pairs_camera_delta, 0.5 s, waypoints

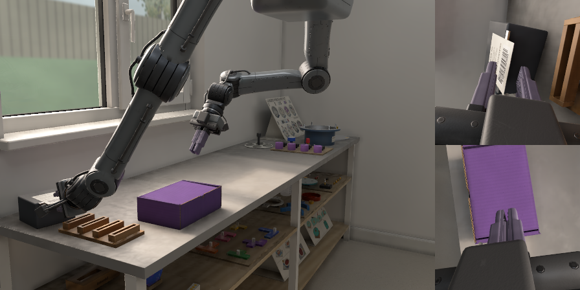R -70 13 1349, -38 87 -30, -86 -22 46, 4. L -432 155 1176, -57 20 80, 25 97 -6, 30. Base. Camera 430, 0 -99 -17

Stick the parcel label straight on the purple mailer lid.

R: position x=+0 y=+0 z=+0 grip=+3 | L: position x=-6 y=-1 z=+8 rotation rx=-0.2 ry=+0.0 rz=-0.1 grip=-10 | base forward=+0 left=+0 turn_left=+0.0
